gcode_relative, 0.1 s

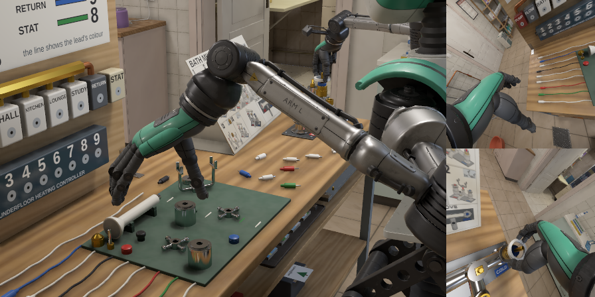R 513 -721 146, -1 -1 -100, 65 -76 0, 47, tips 15 14 124, 24 75 125, 6 76 125, -10 43 56, -22 42 51. L 312 493 273, 1 0 -100, -88 -47 -1, 96, tips 15 12 123, 21 -106 124, 4 -106 125, -13 -107 122, -28 -104 102. Base. Camera -152 1139 648, 46 -81 -36, -87 -49 0

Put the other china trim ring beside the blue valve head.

T1 G91 G1 X0.0 Y0.0 Z-3.2 A0.0 B0.0 C0.0 S31.8
